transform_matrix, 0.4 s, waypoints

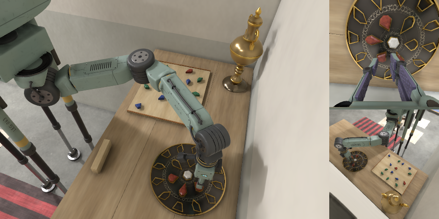R 840 -3 60, 0 0 -100, -22 97 0, 31. Base. Camera 862 -341 794, -28 59 -76, 90 43 0
matrix: -0.975 -0.224 0.003 0.840 -0.224 0.975 -0.001 -0.003 -0.003 -0.002 -1.000 0.060; gripper: 0.031
base: 0.000 0.000 0.000

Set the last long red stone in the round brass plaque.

matrix: -0.893 -0.449 0.001 0.782 -0.449 0.893 0.004 0.122 -0.002 0.003 -1.000 0.079
